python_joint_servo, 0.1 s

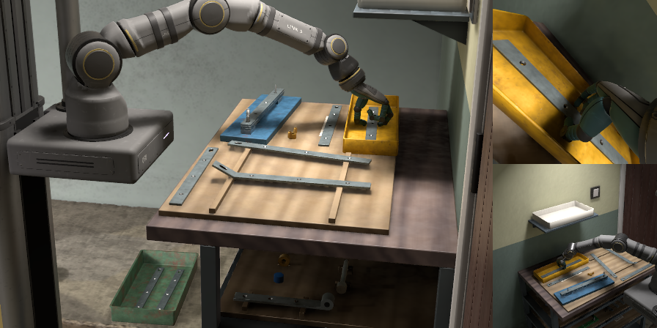R joints -33 64 -5 51 -22 33 44, 634 300 17, 0 2 -100, 100 6 0, 12, tips 14 19 92, 14 56 92, 5 31 60. Torso joints 542. Base. Camera 714 -1591 622, -19 92 -35, 98 20 0
arm.servo_j([-0.573, 1.119, -0.086, 0.895, -0.381, 0.576, 0.770])
arm.gripper.move(0.012)
arm.move_thumb(0.014, 0.019, 0.092)
arm.move_index(0.014, 0.056, 0.092)
arm.move_middle(0.005, 0.031, 0.060)
torso.move(0.542)
base.move(0.000, 0.000, 0.000)

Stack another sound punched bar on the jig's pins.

arm.gripper.move(0.018)
arm.move_thumb(0.014, 0.017, 0.091)
arm.move_index(0.014, 0.061, 0.091)
arm.move_middle(0.005, 0.035, 0.062)
